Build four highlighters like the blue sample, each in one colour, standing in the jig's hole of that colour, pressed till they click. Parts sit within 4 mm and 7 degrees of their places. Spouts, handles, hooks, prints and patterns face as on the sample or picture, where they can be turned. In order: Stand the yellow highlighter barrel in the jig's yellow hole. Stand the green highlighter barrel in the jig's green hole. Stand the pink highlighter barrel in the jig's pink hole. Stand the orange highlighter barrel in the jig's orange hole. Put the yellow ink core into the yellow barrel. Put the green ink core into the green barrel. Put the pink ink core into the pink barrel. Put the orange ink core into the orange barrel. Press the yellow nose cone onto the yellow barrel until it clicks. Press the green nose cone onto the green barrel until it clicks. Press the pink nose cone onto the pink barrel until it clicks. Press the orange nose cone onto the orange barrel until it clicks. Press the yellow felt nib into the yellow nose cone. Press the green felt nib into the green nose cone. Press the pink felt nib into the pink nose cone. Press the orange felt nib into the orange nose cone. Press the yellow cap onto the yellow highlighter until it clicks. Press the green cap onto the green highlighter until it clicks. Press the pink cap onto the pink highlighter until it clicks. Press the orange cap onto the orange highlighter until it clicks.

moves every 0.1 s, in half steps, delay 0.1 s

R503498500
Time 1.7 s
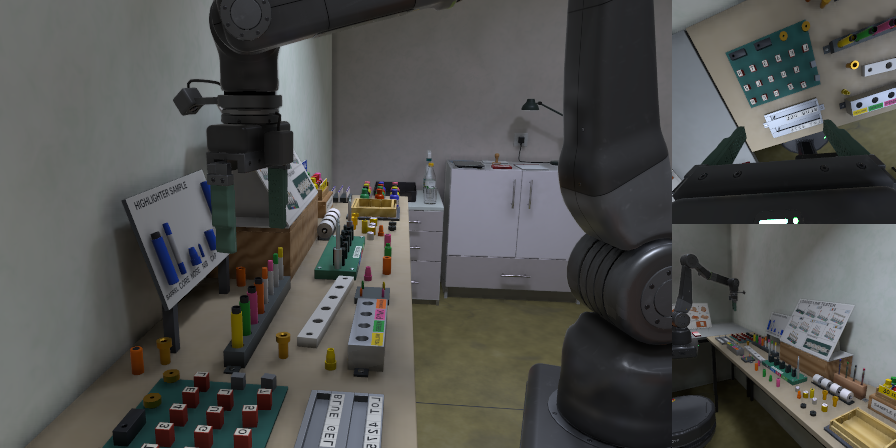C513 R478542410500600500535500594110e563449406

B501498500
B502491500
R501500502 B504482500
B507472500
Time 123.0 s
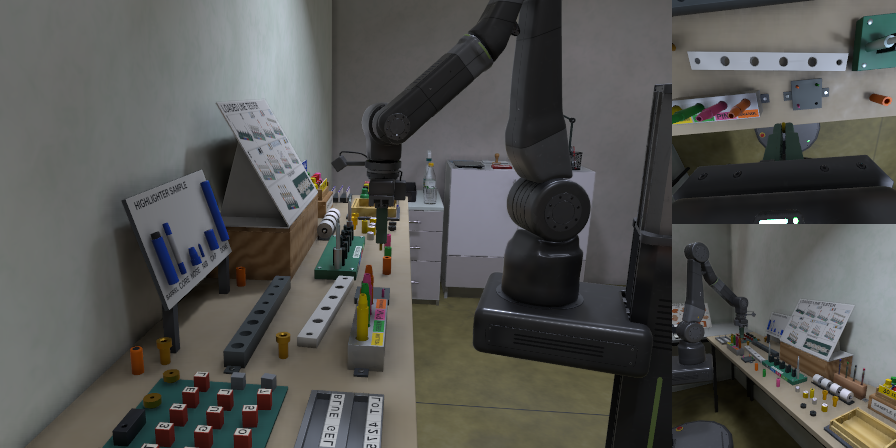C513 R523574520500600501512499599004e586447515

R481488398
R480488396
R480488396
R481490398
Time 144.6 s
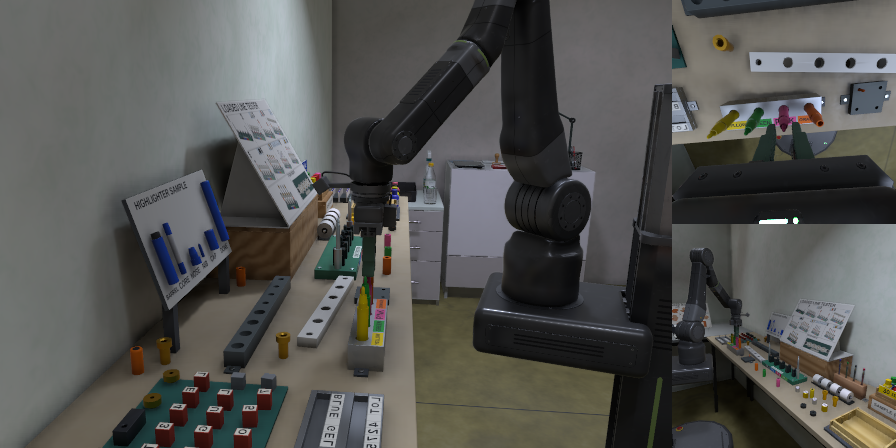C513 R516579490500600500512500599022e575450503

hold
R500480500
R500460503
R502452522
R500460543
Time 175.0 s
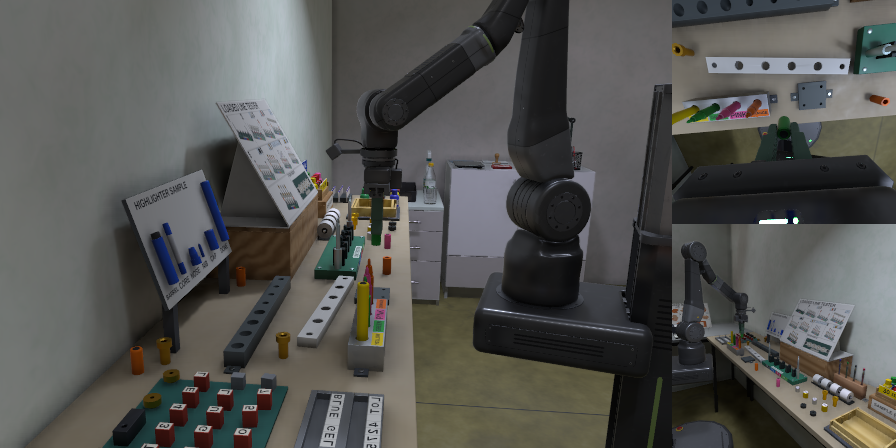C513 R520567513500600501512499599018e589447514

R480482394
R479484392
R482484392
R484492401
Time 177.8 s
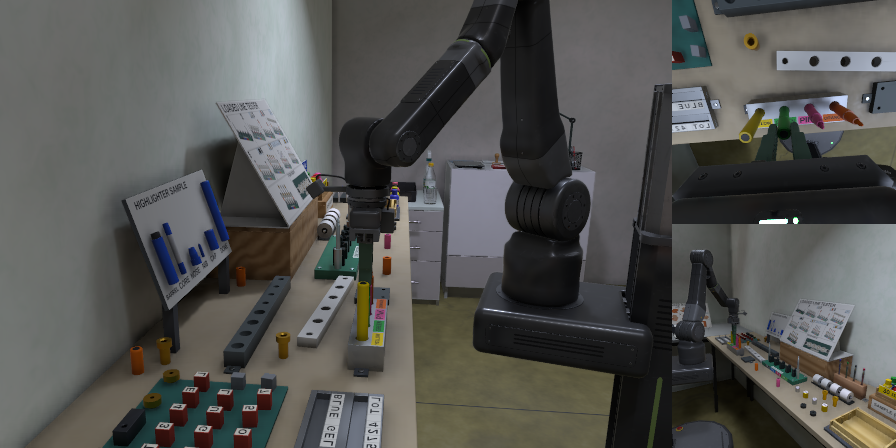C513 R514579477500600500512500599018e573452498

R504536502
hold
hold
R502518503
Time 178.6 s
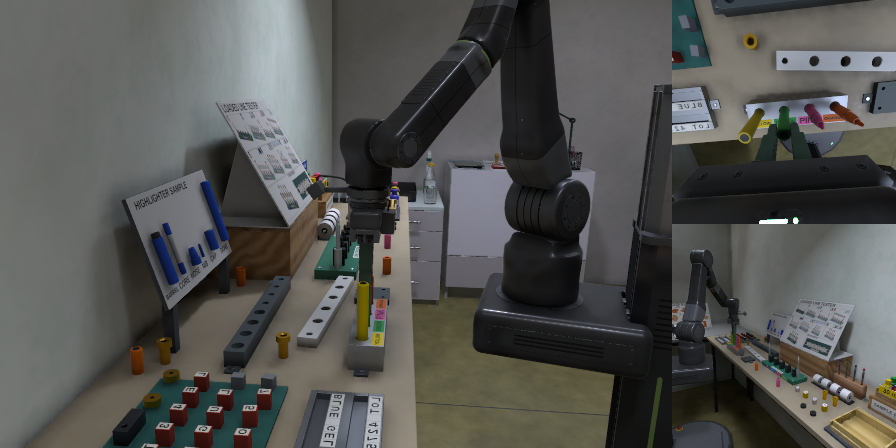C513 R514579477500600500512500599018e573452498

hold
R501496502
hold
hold
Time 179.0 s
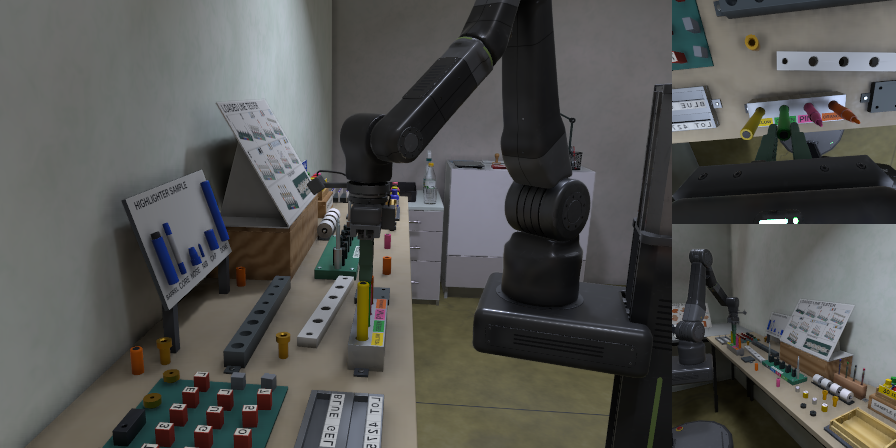C513 R514577477499600500512500599018e574451499

hold
R504510502
R504518502500500500516
R501512502
R501504502
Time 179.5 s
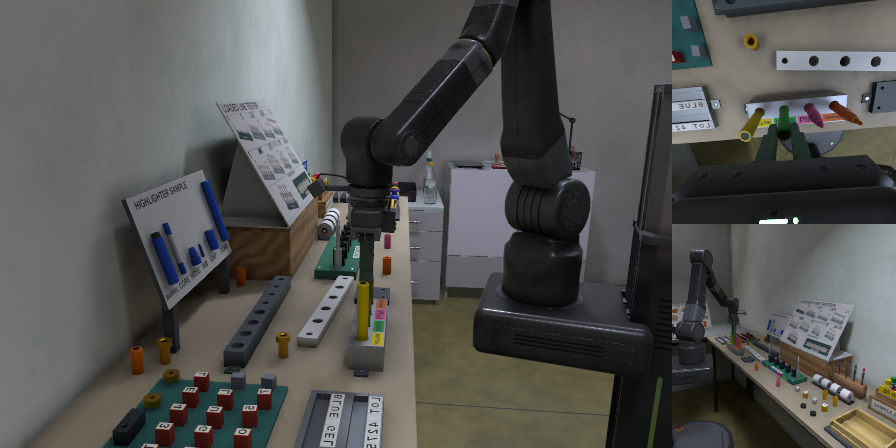C513 R514579477499600500512500599018e573452498

R501500502500500497500
hold
hold
hold
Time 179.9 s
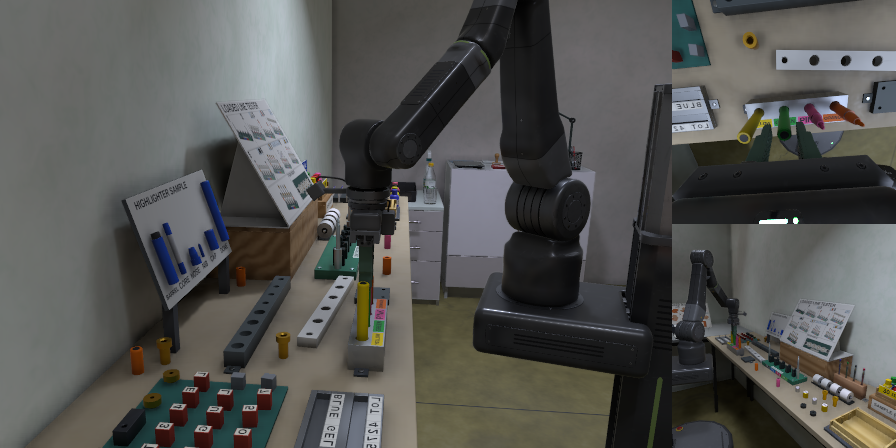C513 R514579477500600500512500599034e573452497

hold
R501480502
R502458503
R504442515
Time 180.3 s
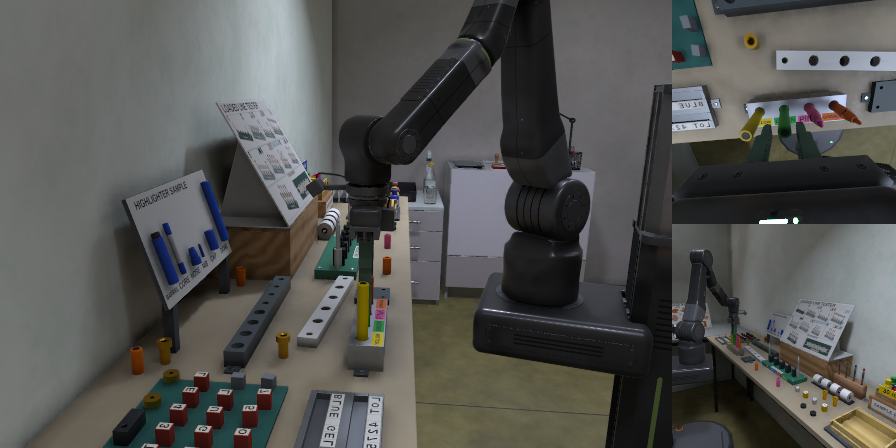C513 R514577477500600500512500599034e574452498

R506440533
R510466565
R514498593
R516514605
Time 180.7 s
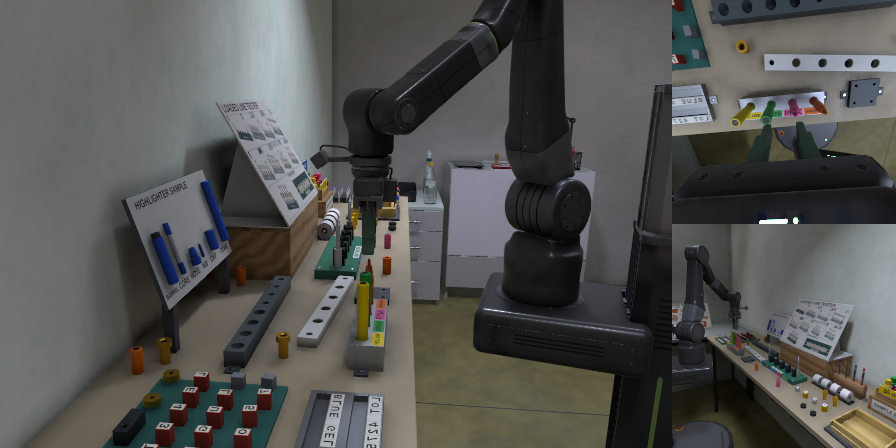C513 R516567488500600500512500599034e582448506

R517516609
R517518609
R517520609
R517518609
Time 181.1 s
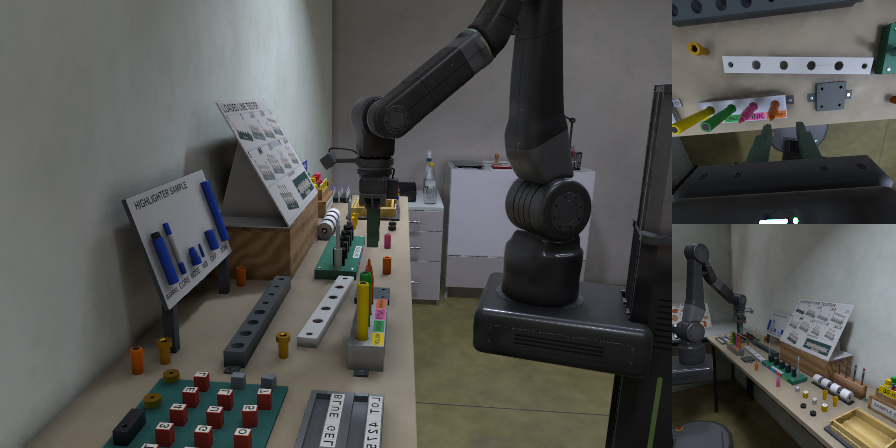C513 R519571511500600499512500599034e585447512

R516518612
R516520612
R517520609
R517518609
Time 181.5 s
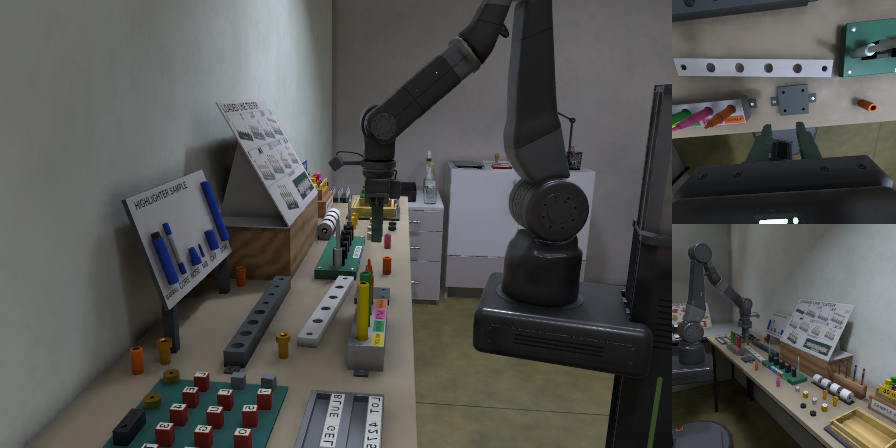C513 R523575535500600499512501599034e582448518

R516518612
R515520610
R515518610
R517518609
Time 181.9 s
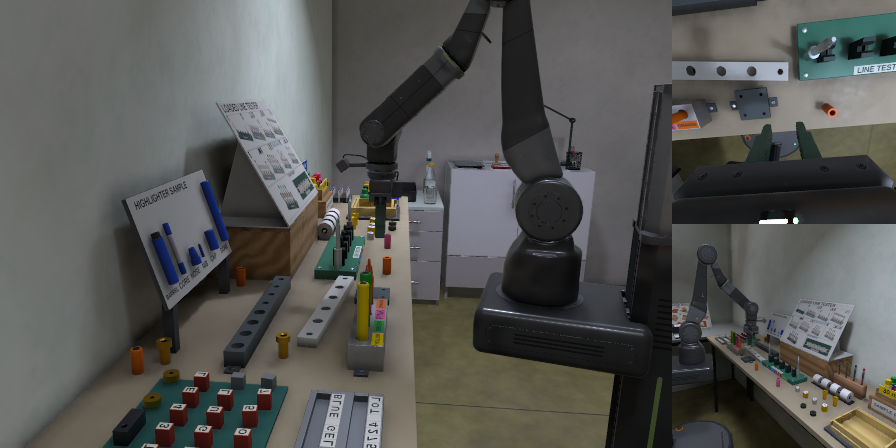C513 R526580559500600499512501599034e576449525

R517518609
R515520610
R516520612
R517518609
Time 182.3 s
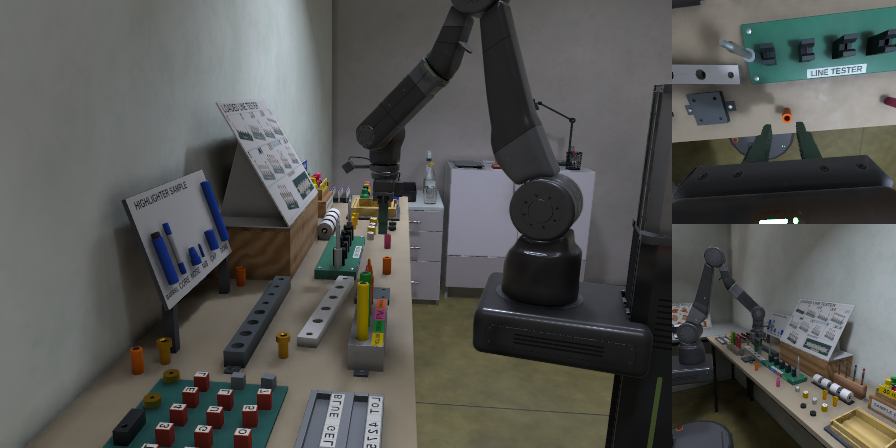C513 R530584583500600499512501599034e569453538

R517518609
R517518609
R515518610
R517518609
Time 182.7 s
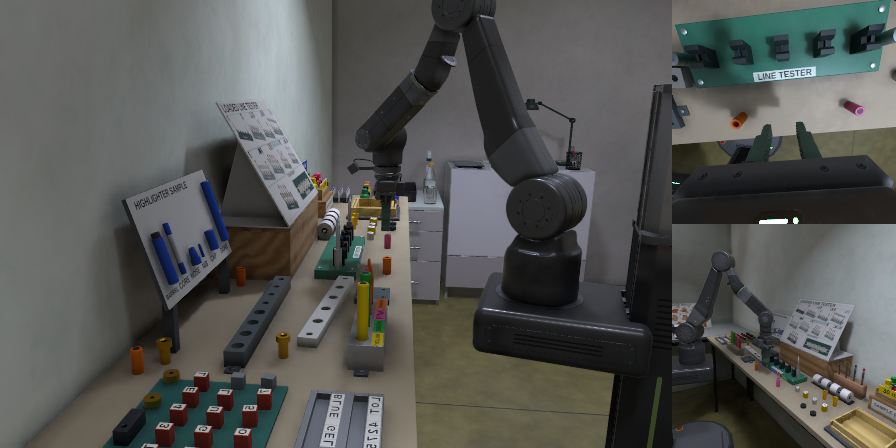C513 R533588608500600499512501599034e565459553

R515518607
R516518602
R514516593
R510514565
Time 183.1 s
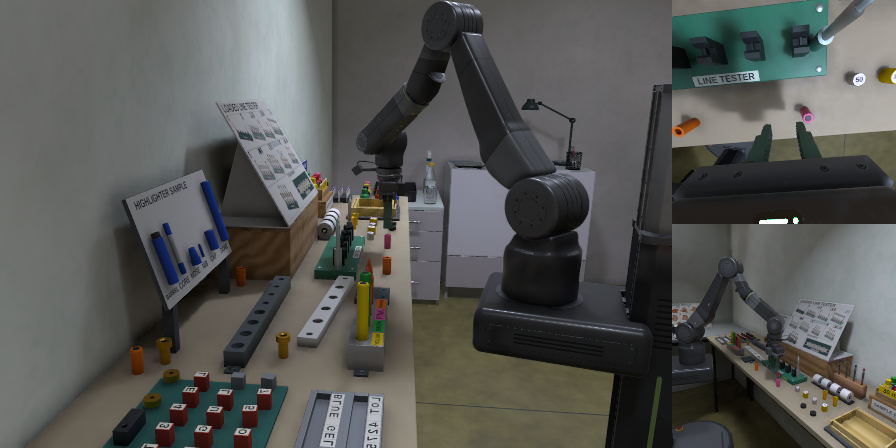C513 R537592631500600499512501599034e563467569

R507512538
R504506515
R502502503
hold
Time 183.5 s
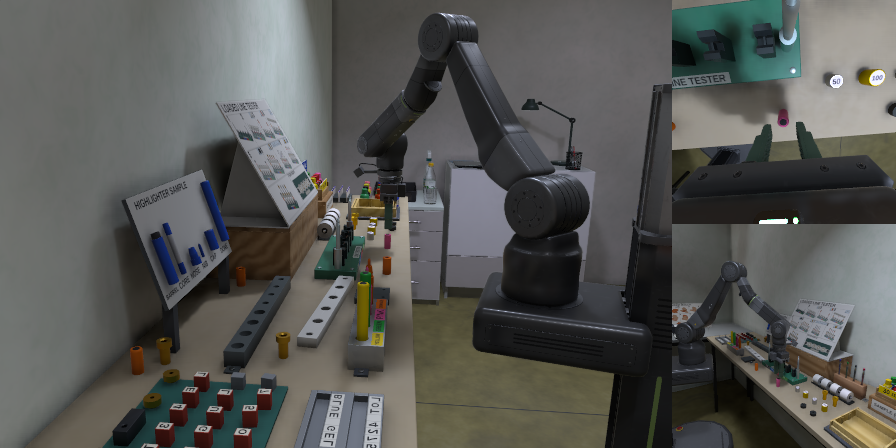C513 R538594639500600500512500599034e562472576

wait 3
R499496496
R501496494
hold
hold
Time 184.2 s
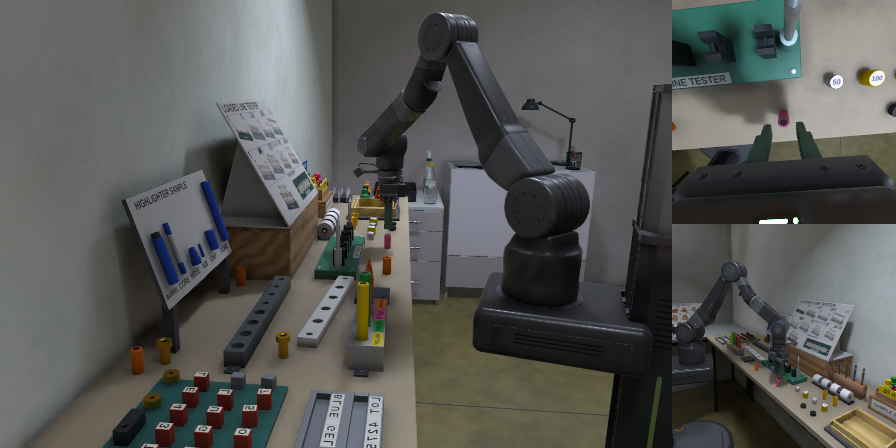C513 R538594639500600500512500599034e562472576

hold
R500518497
R500536497
R500542497
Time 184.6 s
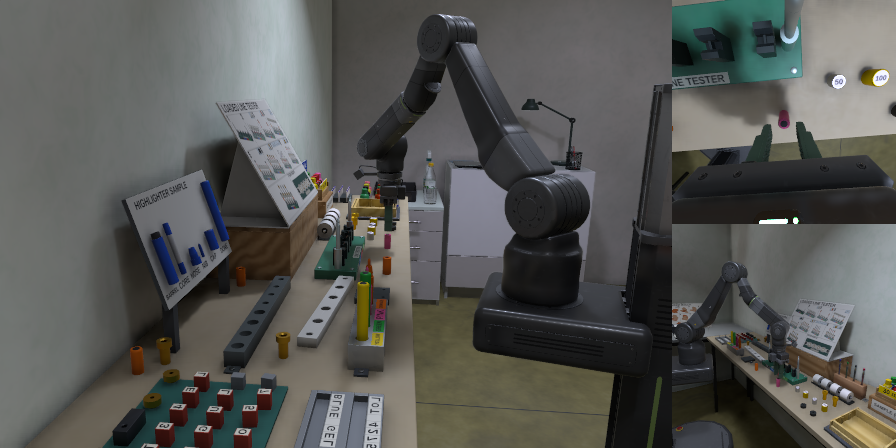C513 R538598639500600500512500599034e561474577

R502534496
R502520496
R502504499
hold
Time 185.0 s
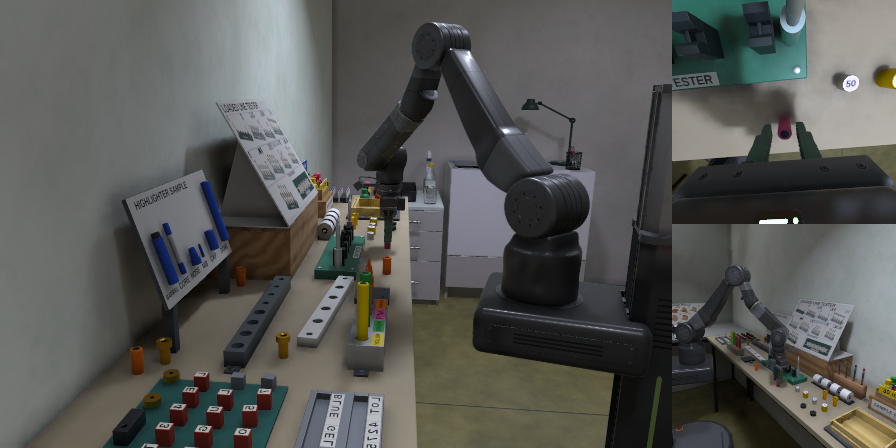C513 R538604638500600500512500599034e559476579

R502498499500500500466
hold
hold
hold
hold
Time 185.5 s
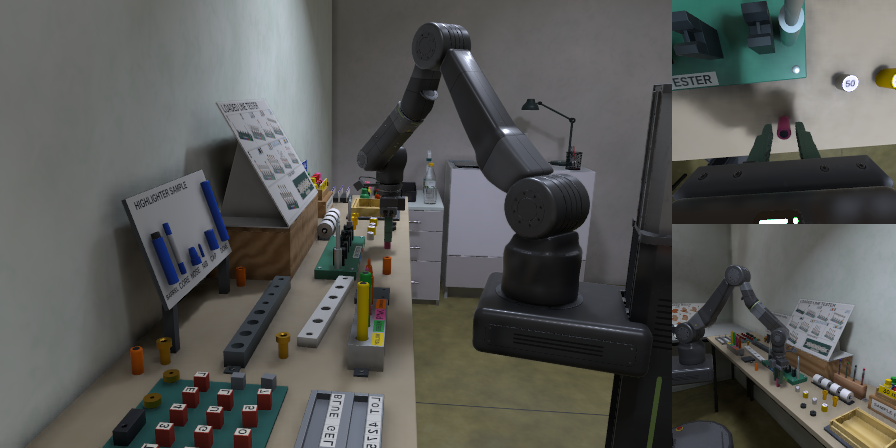C513 R538603639500600500512500599022e559476580

hold
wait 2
R500480497
R500458497
R499430493
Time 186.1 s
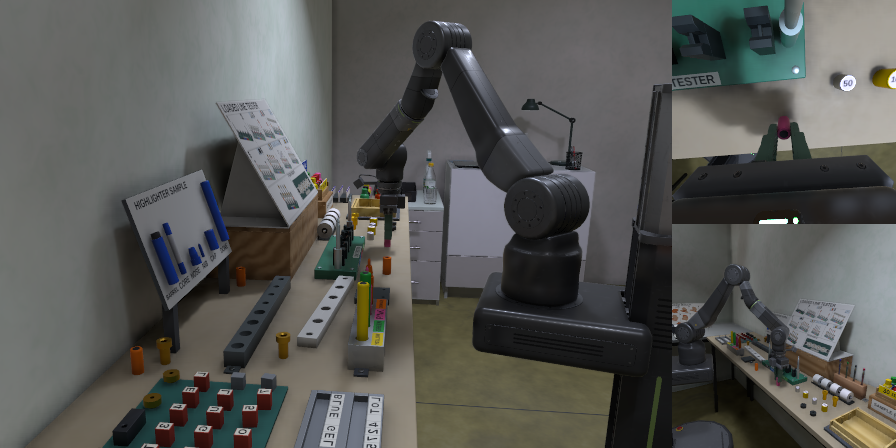C513 R538601639500600500512500599018e560476579

R499414483
R496416455
R490434429
R486456407
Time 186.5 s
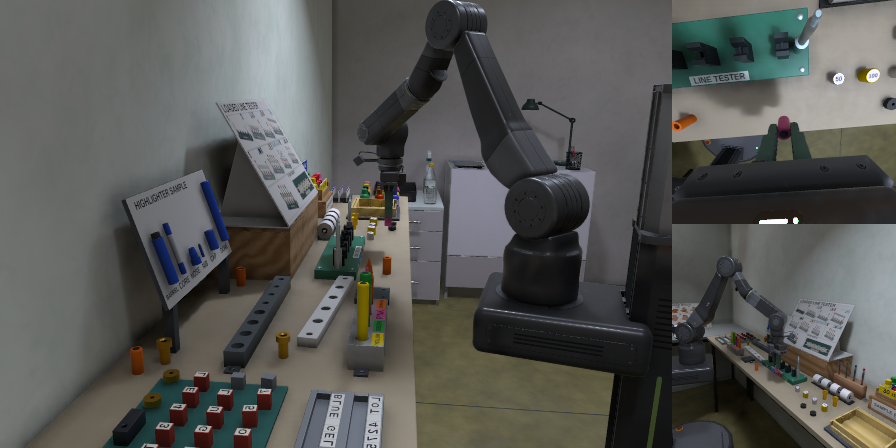C513 R537584632500600500512500599018e565466569

R486474397
R486482394
R485484393
R485484393
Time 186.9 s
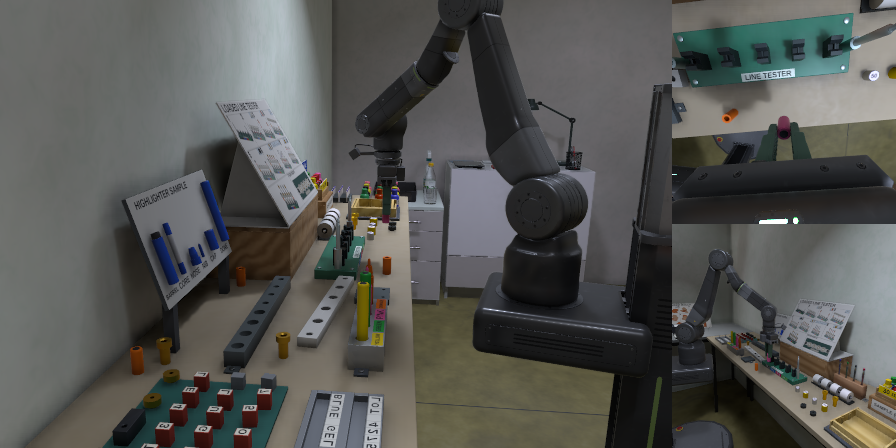C513 R533578610500600500512500599018e568458553

R485484393
R486484394
R486484394
R485484393
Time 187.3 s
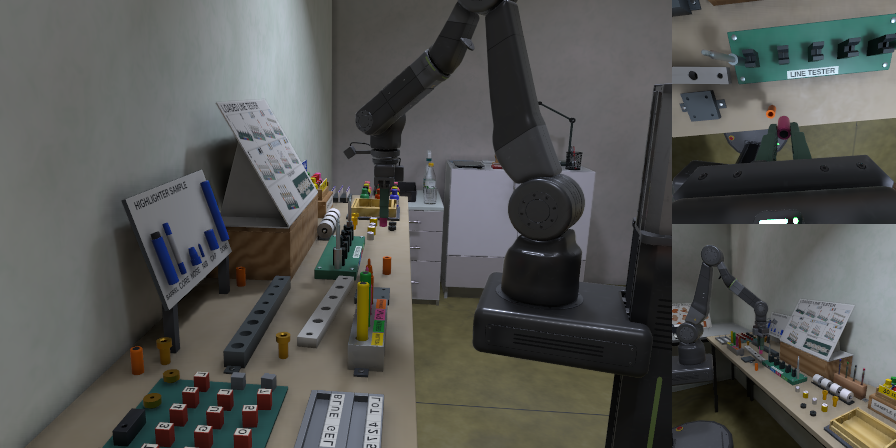C513 R530575586500600501512499599018e573452539

R485484393
R484484395
R484484395498500501500
R483484394
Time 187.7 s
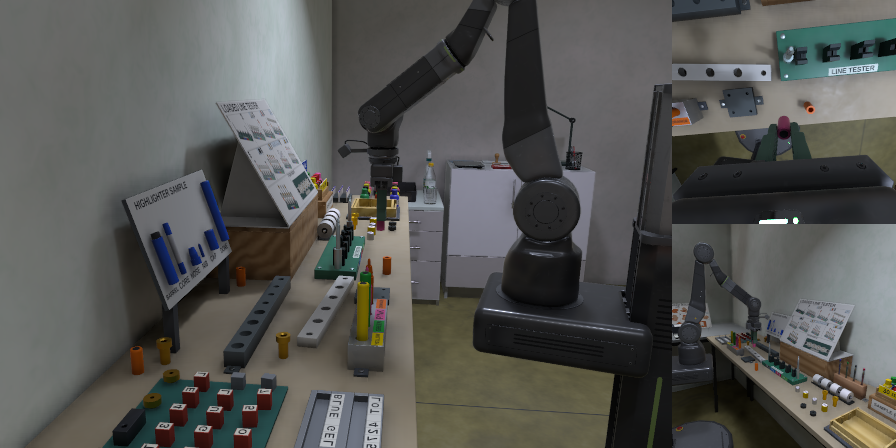C513 R526572563500600501512499599018e580448527

R483484394
R484484395
R483484394
R483484394
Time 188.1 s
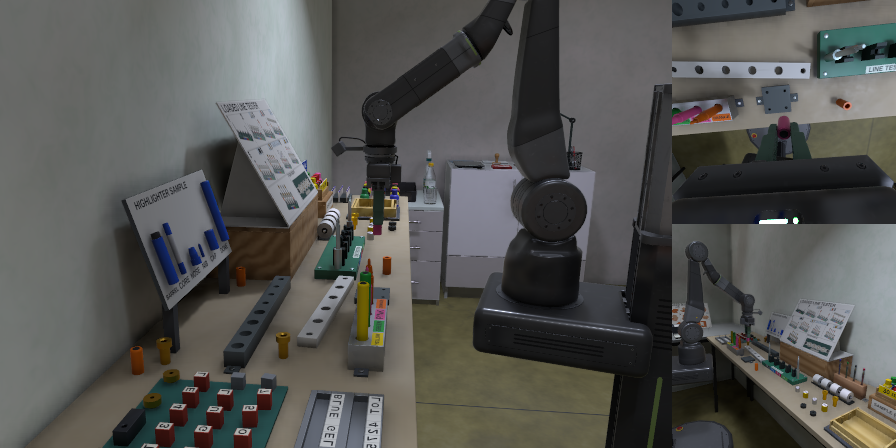C513 R523568540500600501512499599018e587447519

R483484394
R483484394
R483484394
R482484395
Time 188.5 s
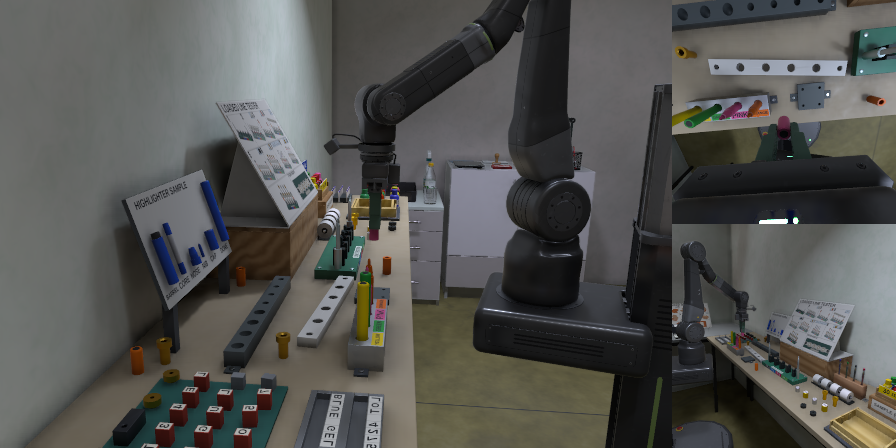C513 R520565516500600501512499599018e590446516

R482486395
R483494404
R486504420
R492518451
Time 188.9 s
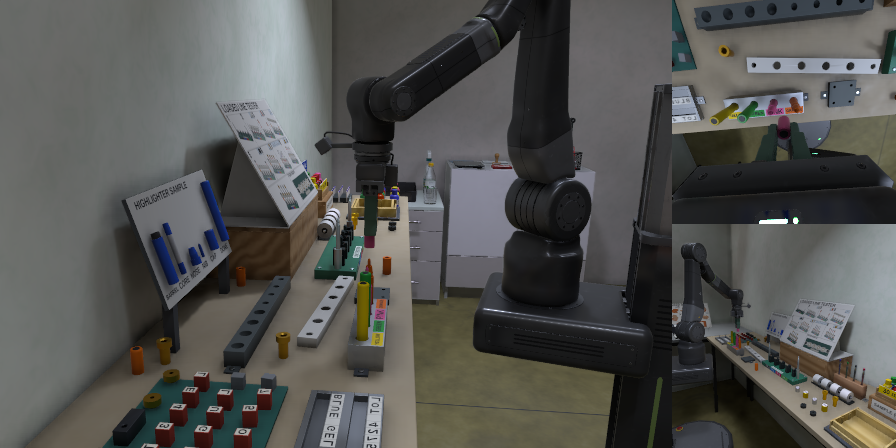C513 R516563494500600501512499599018e588447511

R495528481
R498520497
hold
hold
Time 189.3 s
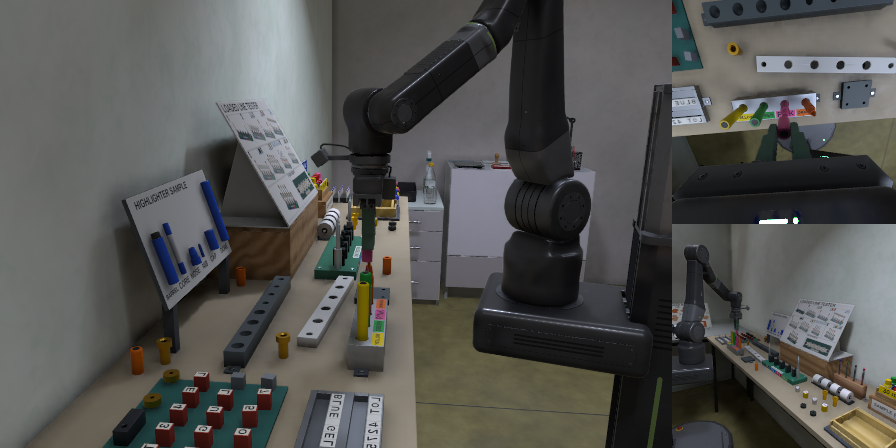C513 R515567490500600500512500599018e583448507

hold
hold
R501500502
R501500504
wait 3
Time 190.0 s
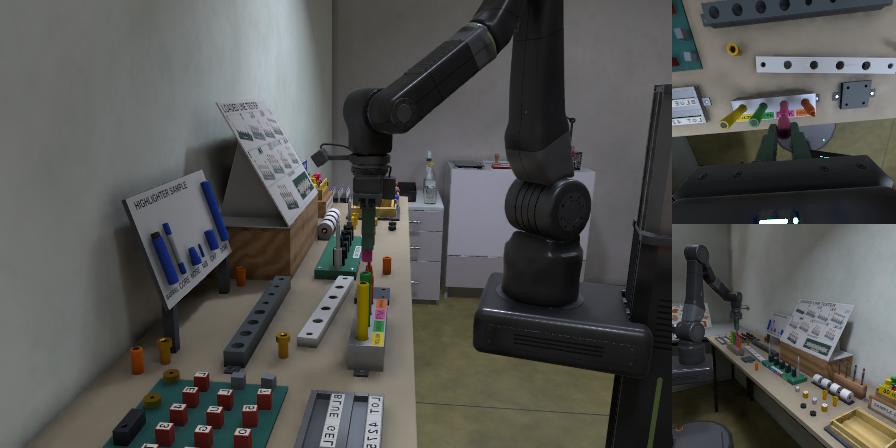C513 R515567490500600500512500599018e583448508

R501510502
R501524502
R501534502
R501536502
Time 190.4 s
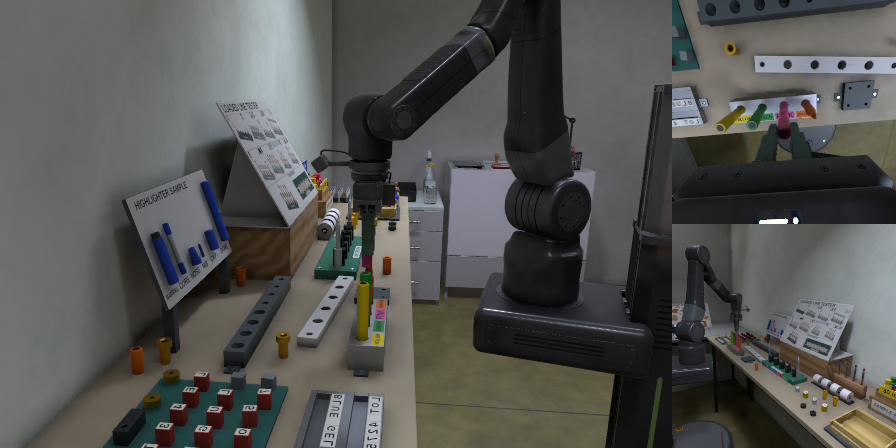C513 R515571490500600500512500599018e581448507

R501536502
R501532502
R501528502
R503526500
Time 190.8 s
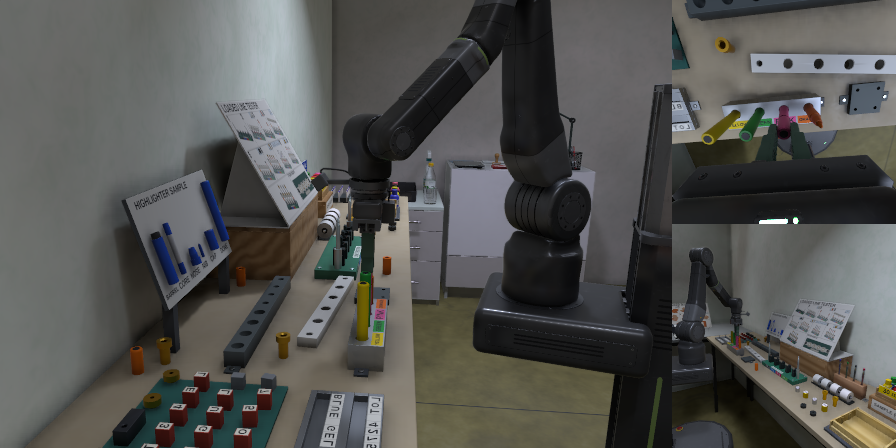C513 R515579490500600500512500599018e576450504

R504528502
R502536503
R501536502
R502534503
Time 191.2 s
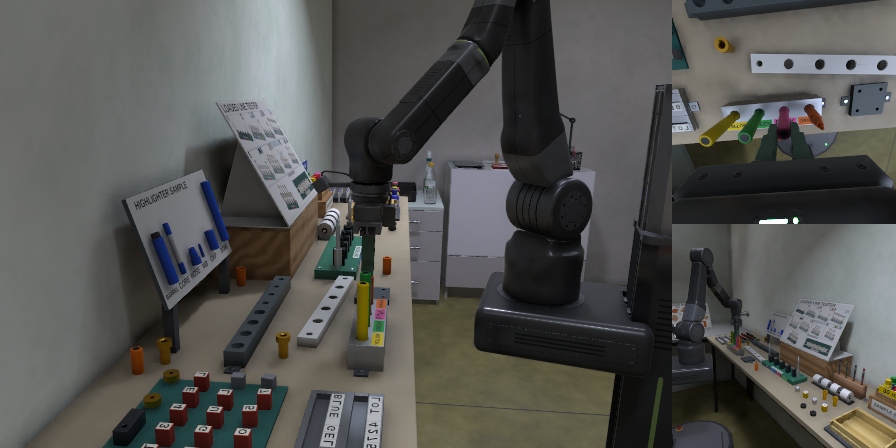C513 R515579490499600500512500599018e574450503

R504518502
R504504502
R501492502
R501482502
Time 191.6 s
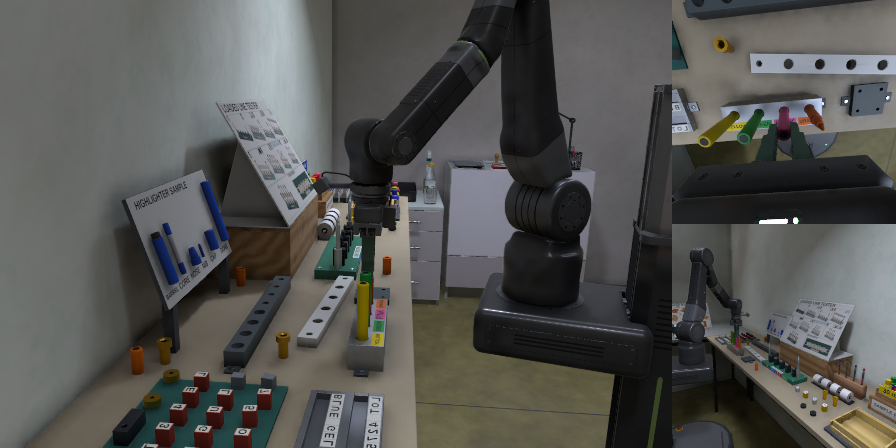C513 R515580490499600500512500599018e575451503

hold
R504492502
hold
hold
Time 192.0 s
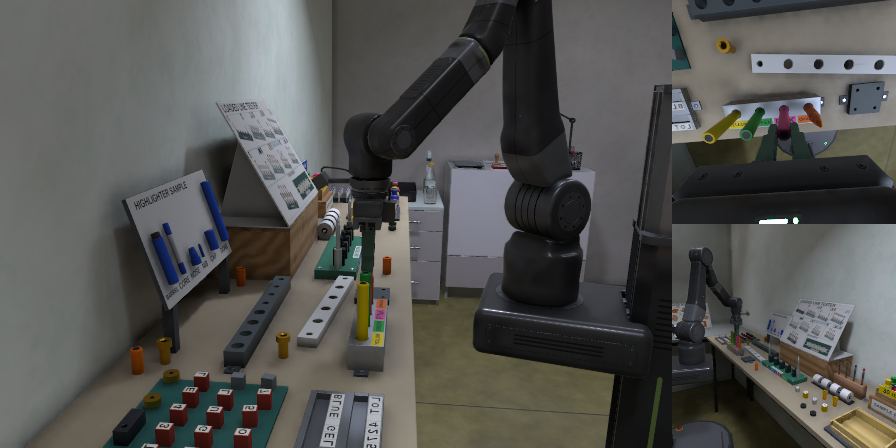C513 R515577490499600500512500599017e576450504

R501510502
R501518502502500499517
R501514502
hold
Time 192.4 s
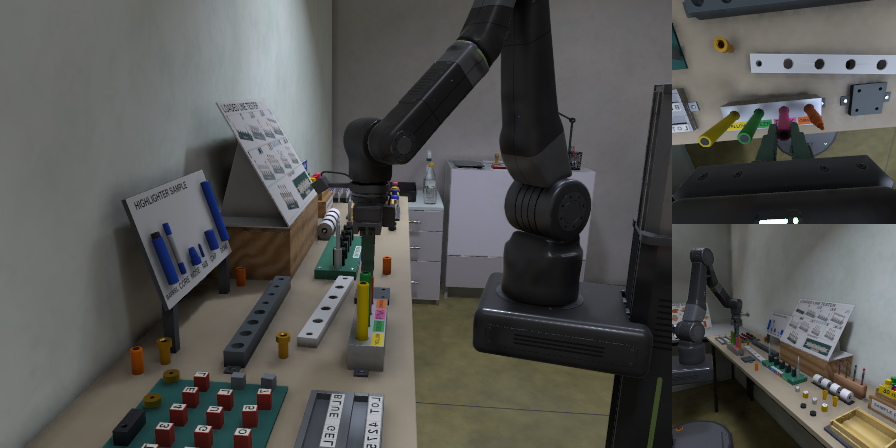C513 R515580490499600500512500599017e575451503

hold
hold
hold
hold
hold
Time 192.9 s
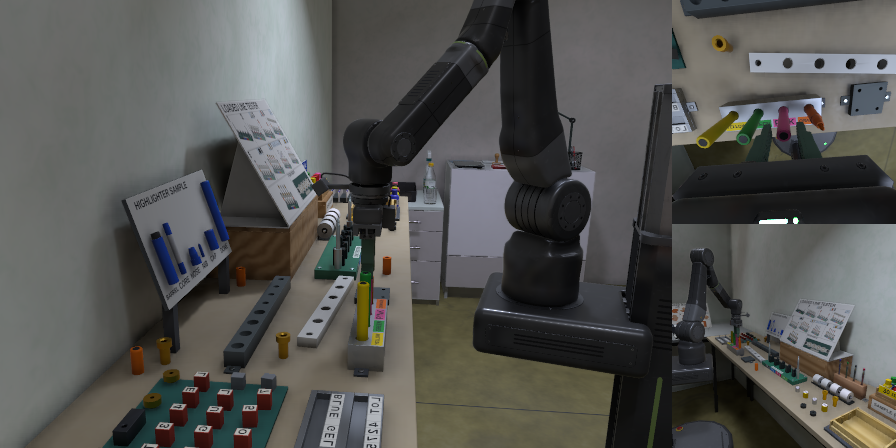C513 R515580490500600501512499599034e574451503

R501480502
R500462500498500501494
R489456496498502501500
R473460491501506502500
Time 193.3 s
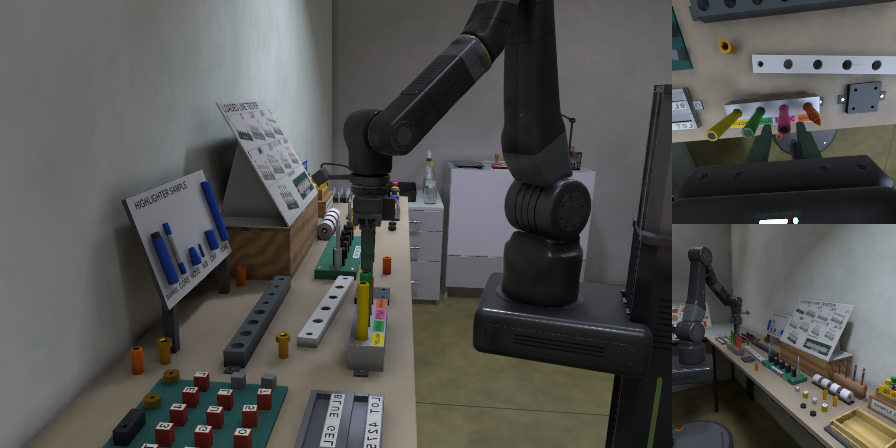C513 R515575490499600500512500599034e577450504

R444478480505512506500
R421496470506516511500
R406506464504520512500
R402506465505522513500
